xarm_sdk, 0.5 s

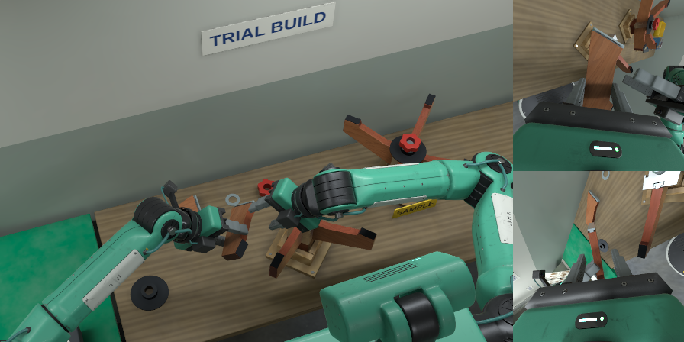R 512 30 1084, 41 49 -77, -50 -58 -64, 50. L 505 104 1053, 5 -70 -71, -17 -71 69, 49. Base. Camera -244 327 2368, 55 -20 -81, -32 -95 2
right.set_servo_cartesian([511.6, 30.0, 1083.6, -140.5, 0.6, -40.3])
right.set_gripper_position(385)
left.set_servo_cartesian([505.4, 103.9, 1053.2, 135.9, -8.9, -5.0])
left.set_gripper_position(380)
base.move(0.0, 0.0, 0.0)

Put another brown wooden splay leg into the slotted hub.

right.set_servo_cartesian([511.8, 30.2, 1083.2, -140.5, 0.6, -40.3])
left.set_servo_cartesian([495.7, 97.6, 1062.1, 134.1, -6.4, -2.8])
left.set_gripper_position(305)
base.move(-0.1, -0.2, 0.0)
